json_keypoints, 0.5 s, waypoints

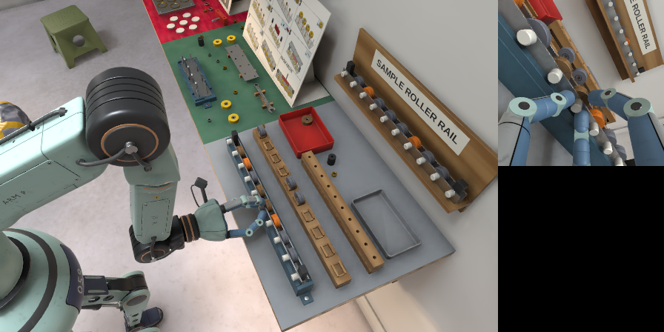R 501 -39 69, 99 -2 -16, 6 -87 49, 18, tips 0 -17 146, 16 9 146, -14 9 146. Base. Camera 363 -402 778, 19 55 -81, 92 -39 -5
{"arm": {"points": [382.2, -37.6, 88.1, 499.5, -22.7, 59.8, 502.0, -56.2, 78.6], "thumb": [0.0, -17.0, 146.2], "index": [15.5, 9.2, 146.5], "middle": [-14.1, 8.9, 146.1]}, "base": [0.0, 0.0, 0.000]}

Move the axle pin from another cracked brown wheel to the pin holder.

{"arm": {"points": [386.7, -37.2, 78.1, 504.5, -30.5, 54.2, 505.8, -47.8, 64.2], "thumb": [0.0, 3.3, 135.3], "index": [-8.9, -5.1, 130.6], "middle": [9.5, -7.7, 129.8]}, "base": [0.0, 0.8, 0.000]}
